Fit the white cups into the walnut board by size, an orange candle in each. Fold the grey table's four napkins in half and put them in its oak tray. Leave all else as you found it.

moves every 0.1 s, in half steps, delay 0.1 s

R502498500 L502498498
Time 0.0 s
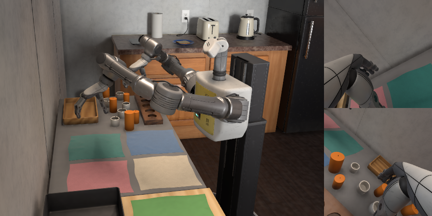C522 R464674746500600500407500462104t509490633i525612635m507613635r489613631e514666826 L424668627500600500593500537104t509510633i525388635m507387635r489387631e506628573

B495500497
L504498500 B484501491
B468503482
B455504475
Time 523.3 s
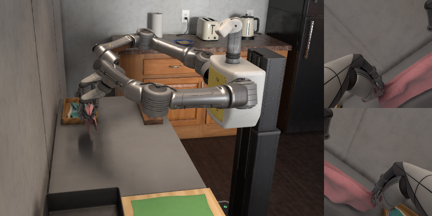C522 R409674677496600499403496477000t517541634i524556633m506555631r489573631e476611760 L420674629497600500597503523000t517456634i524446632m506446631r489427631e498625562

R495496517 L497498519
R498498513 L498496513
R499498508 L499496508
hold
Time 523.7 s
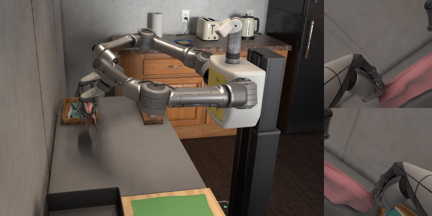C522 R408674681496600499403496477000t517541634i524556633m506555631r489573631e477611763 L419674633497600500597503523000t517456634i524446632m506446631r489427631e496625566

hold
hold
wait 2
R504498497 L503498495
R505498495
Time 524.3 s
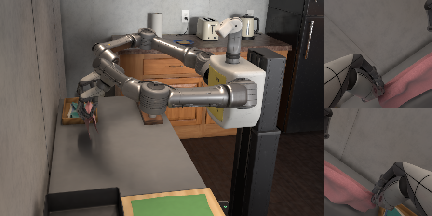C522 R408674681496600499403496477000t517541634i524556633m506555631r489573631e477611763 L419674633497600500597503522000t517456634i524446632m506446631r489427631e496625566

hold
R504496497
L504498499
hold
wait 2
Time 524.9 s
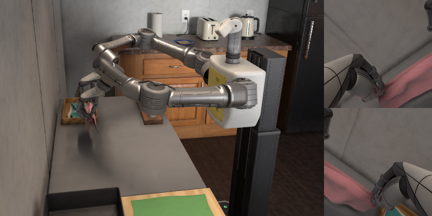C522 R408674681496600499403496477000t517541634i524556633m506555631r489573631e477611763 L419674633497600500597503522000t517456634i524446632m506446631r489427631e496625566

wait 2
B500496500
B500488500
B500478500
B500468500
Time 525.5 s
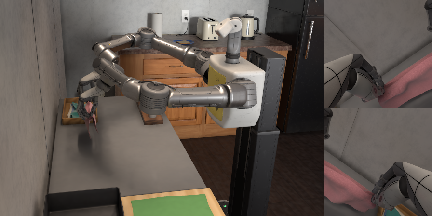C522 R407674683496600499403496477000t517541634i524556633m506555631r489573631e477611765 L418674634496600500597503523000t517456634i524446632m506446631r489427631e495625568

B500459500
B500451500
B500444500
B500438500
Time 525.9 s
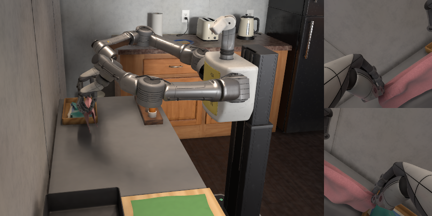C522 R403674701496600499403496477000t517541634i524556633m506555631r489573631e473611780 L414674653496600500597503522000t517456634i524446632m506446631r489427631e492625583

B500434500
B500433500
B500432500
B500433500
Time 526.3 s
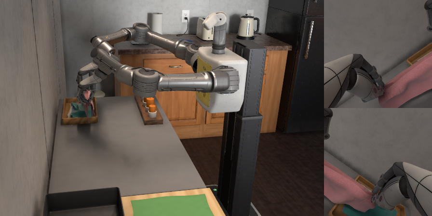C522 R396674728496600499403496477000t517541634i524556633m506555631r489573631e467611807 L407674680497600500597503522000t517456634i524446632m506446631r489427631e485625610

L503498495 B500435500
B500438500
B500444500
B500451500
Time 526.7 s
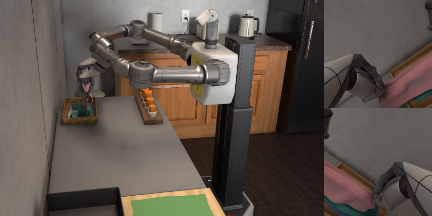C522 R390674754496600499403496477000t517541634i524556633m506555631r489573631e460611833 L401674706497600500597503523000t517456634i524446632m506446631r489427631e479625636

B500459500
B500468500
B500478500
B500488500
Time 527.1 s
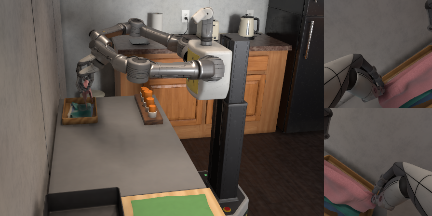C522 R387674769496600499403496477000t517541634i524556633m506555631r489573631e456611850 L397674720497600499597503523000t517456634i524446632m506446631r489427631e475625653

hold
hold
hold
hold
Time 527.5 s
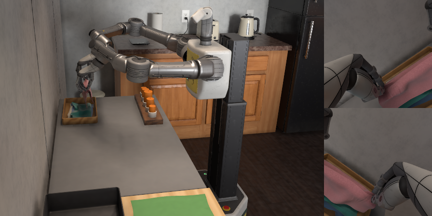C522 R386674771496600499403496477000t517541634i524556633m506555631r489573631e455611853 L397674722496600500597503523000t517456634i524446632m506446631r489427631e474625656

hold
hold
hold
hold
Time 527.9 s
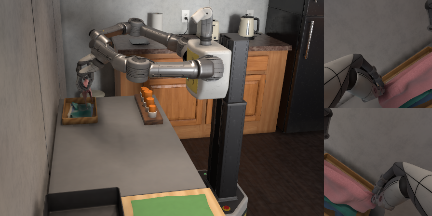C522 R386674771496600499403496477000t517541634i524556633m506555631r489573631e455611853 L397674723497600500597503523000t517456634i524446632m506446631r489427631e474625656

hold
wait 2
R502500500 L504500499
R504502497 L504502497
R504506497 L504506497
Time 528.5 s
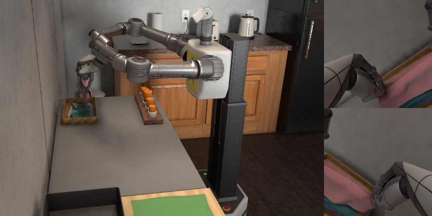C522 R386674771496600499403496477000t517541634i524556633m506555631r489573631e455611853 L397674723496600500597504523000t517456634i524446632m506446631r489427631e474625656

R504510497 L504510497
R504514497 L504514497500500502500
R504516497500500502500 L506518497
R504520497 L506522497
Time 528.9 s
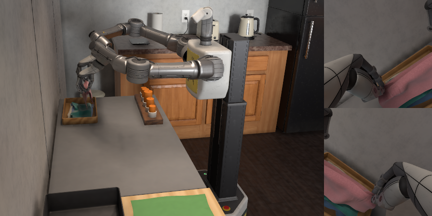C522 R386676771496600499403496477000t517541634i524556633m506555631r489573631e455612853 L397676723496600500597504523000t517456634i524446632m506446631r489427631e474626656

R503524495 L506524497498500502500
R501526496498500502500 L506526497
R501524496 L506526497
R501524496500500502500 L501524496
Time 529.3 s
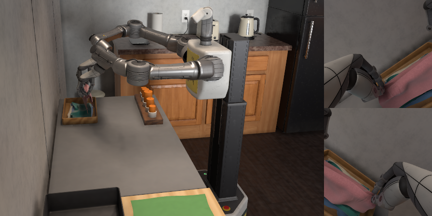C522 R386681771495600499403495477000t517541634i524556633m506555631r489573631e454615853 L397681722495600499597505523000t517456634i524446632m506446631r489427631e474629655

R497522494 L497524494500500502500
R493522493500500502500 L493524495
R489520494 L489522494498500502500
R485520497 L485518495
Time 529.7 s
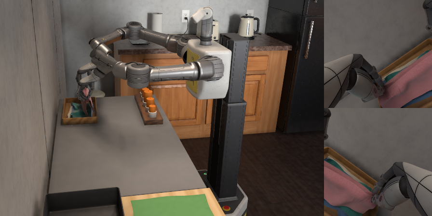C522 R385687770494600499403494477000t517541634i524556633m506555631r489573631e453617852 L397687722494600499597506523000t517456634i524446632m506446631r489427631e474632655

R485518495498500502500 L485516495
R484516493 L485516495500500502500
R483514495 L484518493
R485514495500500502500 L485516495
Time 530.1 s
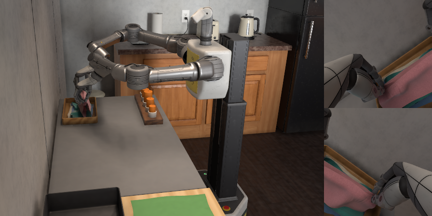C522 R381691769493600498403493477000t517541634i524556633m506555631r489573631e451620849 L393691721493600498597507522000t517456634i524446632m506446631r489427631e474634657

R487512494 L487512494500500502500
R491510496 L489508496
R493506497 L493506497
R496504499 L495504497
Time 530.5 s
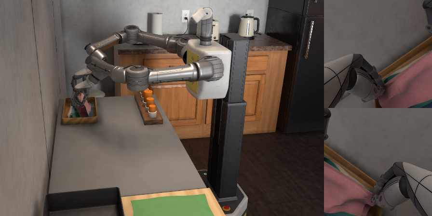C522 R378694768493600498403492477000t517541634i524556633m506555631r489573631e450622847 L390694720493600498597507523000t517456634i524446632m506446631r489427631e473636658

R498502498500500502500 L497502496
hold
hold
L504498499
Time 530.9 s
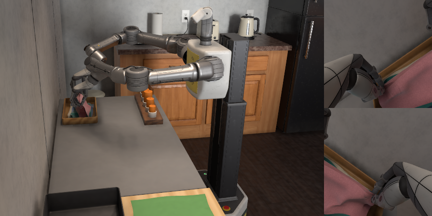C522 R376695768492600498403492477000t517541634i524556633m506555631r489573631e449623847 L388695719493600498597508522000t517456634i524446632m506446631r489427631e473637658

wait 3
R502498498 L502498500
R500500498 L500500498
R497502496 L495504497
R493504497 L493506497500500502500
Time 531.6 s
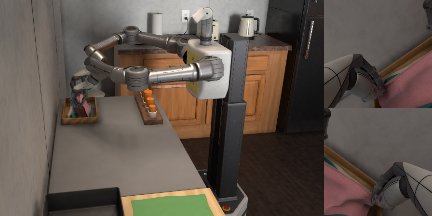C522 R376696768492600498403492477000t517541634i524556633m506555631r489573631e449623847 L388696720492600498597508522000t517456634i524446632m506446631r489427631e473637659

R491506496 L491508496
R489508496 L489510494
R487510494498500502500 L487512494498500502500
R487510494 L485512495
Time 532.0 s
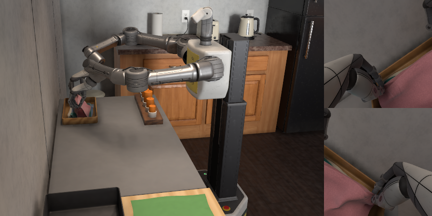C522 R373698767492600498403492477000t517541634i524556633m506555631r489573631e448625845 L385698719492600498597508522000t517456634i524446632m506446631r489427631e473638660

R487510494 L485512497
R487510494500500502500 L485512495500498502500
R485510495 L487512494
R485510495500500502500 L486512492501500504500
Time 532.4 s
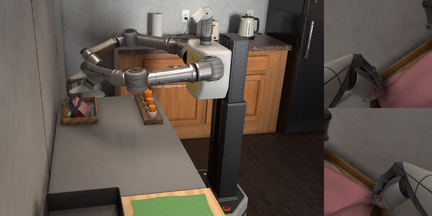C522 R370700766491600498403490477000t517541634i524556633m506555631r489573631e447627843 L381701718491600498597510523000t517456634i524446632m506446631r489427631e472640662

R487510494 L485512495
R487510494499500504500 L485510495
R487510496 L487510496498500502500
R489508496 L487510496
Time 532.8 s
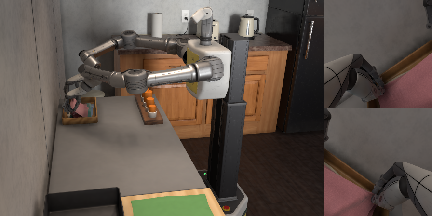C522 R366703765490599497403489477000t517541634i524556633m506555631r489573631e446629840 L378704717490599498597511523000t517456634i524446632m506446631r489427631e472642664

R489506496 L489508496
R491504496 L493506495500500502500
R495504497 L495504497
R500502498500500502500
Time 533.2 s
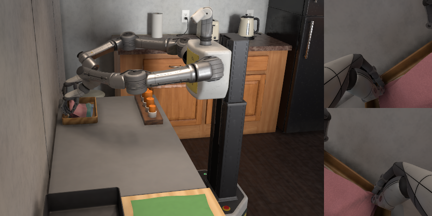C522 R363705764489599497403489477000t517541634i524556633m506555631r489573631e445631838 L375706716488599497597512523000t517456634i524446632m506446631r489427631e471643666

hold
L502498498
L502498498
hold
hold
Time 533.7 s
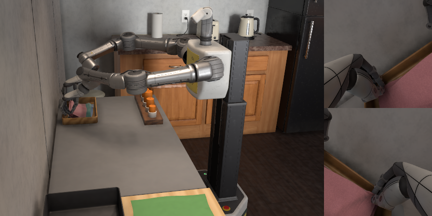C522 R363705765488599497403488477000t517541634i524556633m506555631r489573631e445631838 L374707716488599497597512523000t517456634i524446632m506446631r489427631e471643667

hold
Lt497518501i501489503m501489505
hold
Lm501490504
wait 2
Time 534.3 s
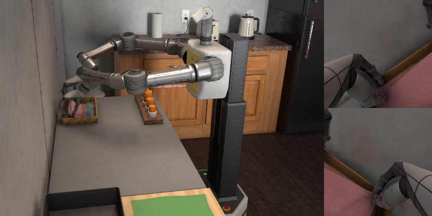C522 R363705764488599497403488477000t517541634i524556633m506555631r489573631e445631838 L374707716488599497597512523018t515471635i525436635m506436635r489427631e471643667

hold
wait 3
Rt497484500i501509502m501511504
hold
hold
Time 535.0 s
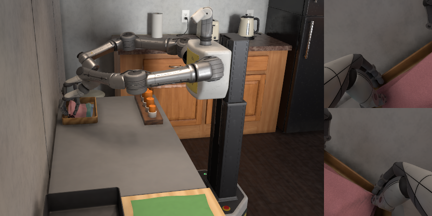C522 R363705765488599497403488477008t516536634i524560634m506560633r489573631e445631838 L374707716488599497597512523023t514474635i525435635m507434636r489427631e471643667

hold
hold
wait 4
R502494500 L504494499
R502490500 L504490499
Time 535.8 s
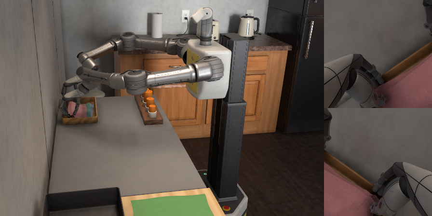C522 R363705765488599497403488477024t514525634i525565635m507566635r489573631e445631838 L374707716488599497597512523023t514474635i525435635m507434636r489427631e471643667

R504482497 L504482497
R504476497 L504476497
R504472499 L504470499
R504470499 L504468501e500498502
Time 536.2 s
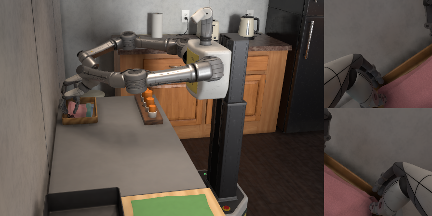C522 R363702764488599497403488477024t514525634i525565635m507566635r489573631e445630838 L374704716488599497597512523023t514474635i525435635m507434636r489427631e471642666

R508470501 L508468501e502498498
R513472502500500502500 L514474499500500502500e501494494
R517476503 L518474501499500504500
R521478502499500504500 L521476502499500504500
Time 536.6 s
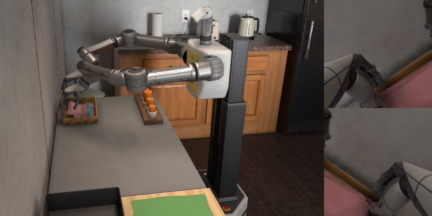C522 R364698765488599497403488477024t514525634i525565635m507566635r489573631e446627840 L375698717488599497597512523023t514474635i525435635m507434636r489427631e471640664

R521480502 L519478505
R519484503498500502500 L517480503500500502500
R514488499500500502500 L514484501500500502500
R510490500500500502500 L510490500
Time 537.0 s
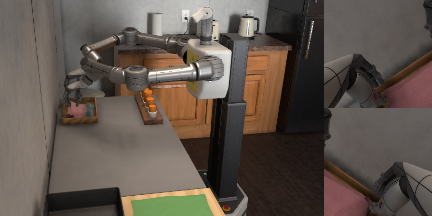C522 R368693766486599496404485477024t514525634i525565635m507566635r489573631e448624843 L379694717485599497596515522023t514474635i525435635m507434636r489427631e472637661

hold
hold
hold
Rt500503499i500508500m500508500r500501500 Lt501497500i500493500m500493500
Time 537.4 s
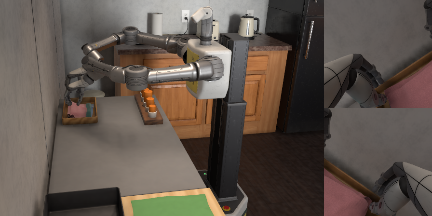C522 R368692766485599496404484477024t514525634i525565635m507566635r489573631e448624844 L380693718485599497596516523023t514474635i525435635m507434636r489427631e472636661

R504500497t500499499i500512500m500511500r500505500 Lt500500499i500490500m500490500r500497500
R504502497500500498500t499495500i500513500m500513500r500508500 L504500499t499504500i500487500m500488500r500493500
R504504497t499491500i500512500m500511500r500510500 L504504499500500498500t499508500i500488500m500489500r500490500
R504504499502500498500t498490500i500511500m500511500r500511500 L506506499t498510500i500489500m500489500r500489500
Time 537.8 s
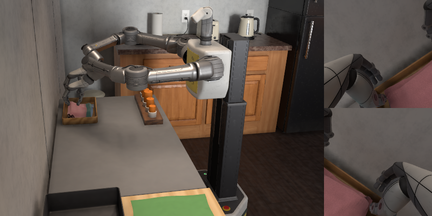C522 R369693766486599496404485477039t514523634i525578635m507578635r489579631e448624844 L380693718485599497596516523036t514476634i525423635m507423636r489422631e472636661

R506506499502500498500r500507500 L506506499501500496500t499509500i500492500m500491500r500492500
R508506497501500496500 L506506499i500495500
R508508497501500496500 L506508499501500496500
R506508497501500496500 L506510501501500496500
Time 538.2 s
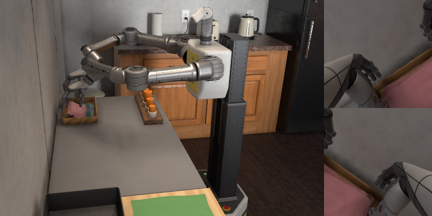C522 R369695766488599497403487477056t513515634i525587635m507587635r489587631e448624843 L380694718487599497597513523055t513485634i525414635m507413636r489413631e472637661

R506510497501500496500 L506510501501500496500
R506510497501500496500 L506508501501500496500
R508508497501500496500 L506508499501500496500
R508508497501500496500 L506510499501500496500
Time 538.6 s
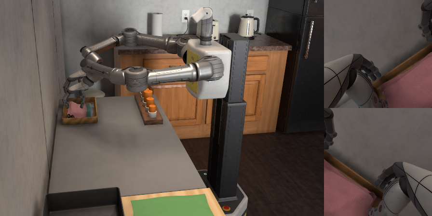C522 R370697765491600498403491477056t513515634i525587635m507587635r489587631e447625842 L381697718491600498597509523057t513486634i525413635m507413636r489413631e472638662

R508510497501500496500 L508510499501500496500
R506510497501500494500 L508510499501500494500
R506510499501500494500 L506508499501500494500
R506508499501500496500 L504508501501500496500
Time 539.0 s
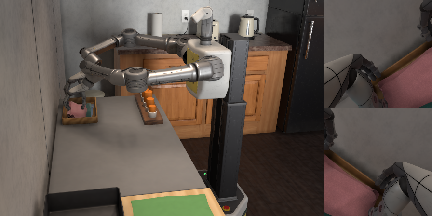C522 R371700765495600498403495477056t513515634i525587635m507587635r489587631e446627841 L382700718495600498597505523057t513486634i525413635m507413636r489413631e472639662

R508508497501500496500 L506508501501498496500
R506508497501500496500 L508508501501500496500
R506508497502500498500 L506506499502500498500
R506504497502500498500 L504504499502500498500
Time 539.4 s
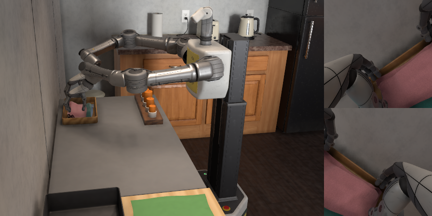C522 R372702765499600499403498477056t513515634i525587635m507587635r489587631e446628840 L383702719498600499597502523057t513486634i525413635m507413636r489413631e472640663

R506502497502500498500 L504504499
R504500499 L504502499500500498500
R504500499 L504500499
hold
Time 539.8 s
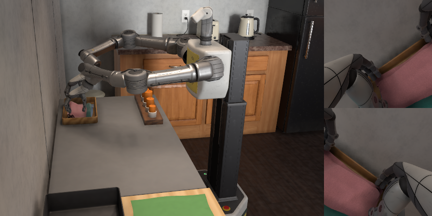C522 R372703764500600500403500477056t513515634i525587635m507587635r489587631e446628839 L384703719500600499597500523057t513486634i525413635m507413636r489413631e472641664

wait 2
R502500498 L502500498
R502502498 L502502498
R504506497 L504506499
R504508499 L504508499502500500500
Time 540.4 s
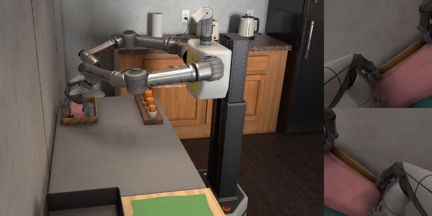C522 R372704764500600500403500477056t513515634i525587635m507587635r489587631e446629839 L383703719500600499597500523057t513486634i525413635m507413636r489413631e472641664

R502510500 L502510498
R500510498 L502512498
R500512498500500498500 L500514498
R500512498 L497514496
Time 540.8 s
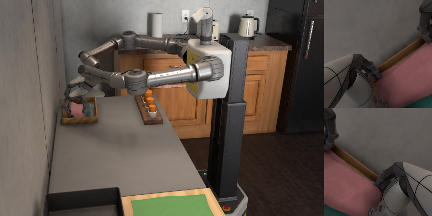C522 R372706764500600500403500477056t513515634i525587635m507587635r489587631e445630839 L383705719500600500597500523057t513486634i525413635m507413636r489413631e472643664

R500512498502500498500 L497512496502500498500
R499510496 L498510498
R499510496 L500510498
R498508498500500500500 L500508498
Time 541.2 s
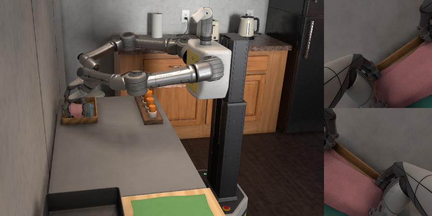C522 R372709764502600501403502477056t513515634i525587635m507587635r489587631e445632837 L383709718501600501597499523057t513486634i525413635m507413636r489413631e472644665

R500506500 L500506498500500500500
hold
R502500498 L502500500
R502498498 L502498498500500500500
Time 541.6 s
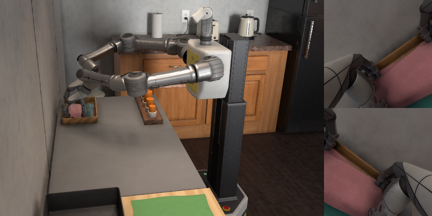C522 R371711764502600500403502477056t513515634i525587635m507587635r489587631e445633837 L382711718502600501597498523057t513486634i525413635m507413636r489413631e471645666

hold
Rm500501501
L504498499
R502500500 L504500499
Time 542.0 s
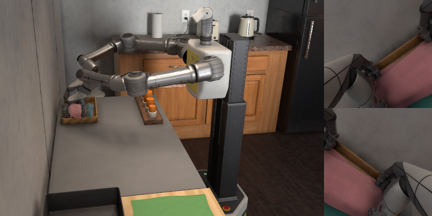C522 R371711764502600500403502477056t513515634i525587635m507587635r489587631e445633837 L382711718502600501597498523057t513486634i525413635m507413636r489413631e471645666

R502504500 L504504499
R504506499 L502506500
R504508499 L502506498
Rm500502500
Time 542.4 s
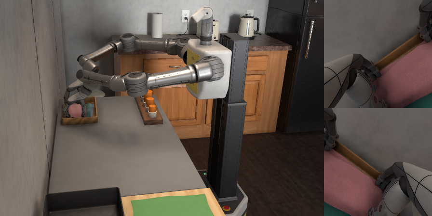C522 R371711764501600500403501477056t513515634i525587635m507586635r489587631e445633837 L382712718502600501597498523057t513486634i525413635m507413635r489413631e471646666

hold
hold
Rm499503501
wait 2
Rm500504501 Li500488500m500488500
hold
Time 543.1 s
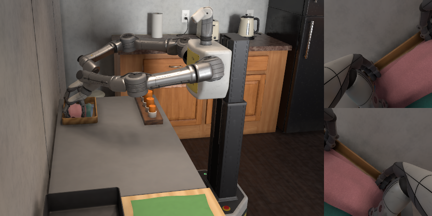C522 R371712764501600500403501477056t513515634i525587635m506586635r489587631e445633837 L382712718502600501597498523057t513486634i525413635m507413635r489413631e471646666

hold
Lm499491499
Lm499490499
Lm499489498
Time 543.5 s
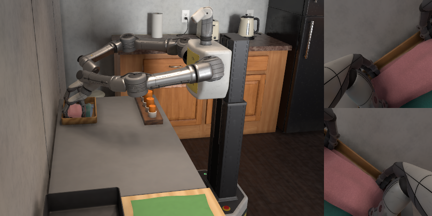C522 R371712764501600500403501477057t513515634i525587635m506588636r489587631e445634837 L382712718502600501597498523068t513486634i525401635m507402635r489413631e471646666

hold
Lm500497500
Rm500501500 Lm501503501
Lm501508502
